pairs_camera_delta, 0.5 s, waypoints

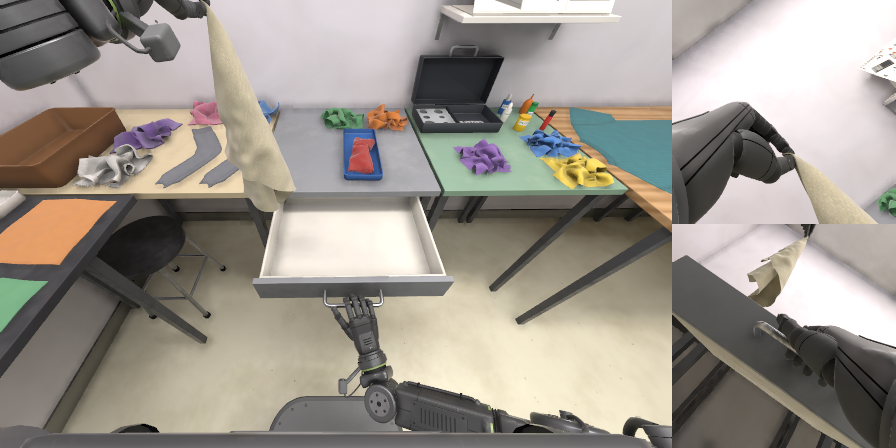R 31 212 607, -27 -41 87, -11 -89 -45, 0, tips 54 80 67, 19 67 88, 4 70 93, -11 66 89, -26 58 76. L -169 -280 299, 19 -27 94, -12 95 30, 0, tips 12 -35 103, 14 -43 104, 5 -38 52, -9 -36 47, -18 -35 43. Base. Head 0 49. Camera 1268, 0 -66 -75

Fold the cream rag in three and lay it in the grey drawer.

R: position x=-1 y=+14 z=-10 rotation rx=+0.9 ry=+0.5 rz=+0.7 thumb thumb_x=+0 thumb_y=+1 thumb_z=+0 index index_x=+0 index_y=+0 index_z=+1 middle middle_x=+0 middle_y=+0 middle_z=+0 ring ring_x=+0 ring_y=+0 ring_z=+0 little little_x=+1 little_y=-4 little_z=-1 | L: position x=-1 y=+0 z=+0 thumb thumb_x=+2 thumb_y=-9 thumb_z=-4 index index_x=+2 index_y=+8 index_z=-3 ring ring_x=+0 ring_y=+0 ring_z=+0 little little_x=+1 little_y=+1 little_z=+1 | base forward=-1 left=+0 turn_left=+0.0
